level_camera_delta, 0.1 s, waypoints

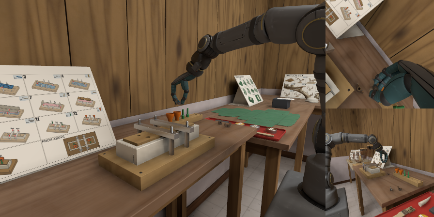R 63 103 699, 1 100 0, -82 0 57, 8, tips 14 28 104, 21 49 106, 5 47 105. Base. Camera 238, 0 18 98, 100 1 0

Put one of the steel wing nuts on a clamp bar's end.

R436485426499504500492t500509497i499494498m500495498 B499500500
